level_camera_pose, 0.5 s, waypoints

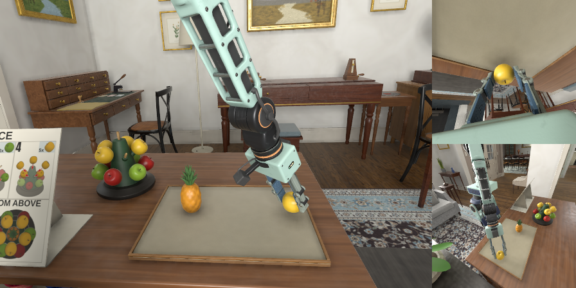R 171 355 583, 39 86 33, -64 -1 77, 50. Base. Camera 417, -2 33 94, 100 5 0
R543589396539586533436499577050 B500500500

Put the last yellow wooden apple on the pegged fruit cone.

R504573420527586544463467587043
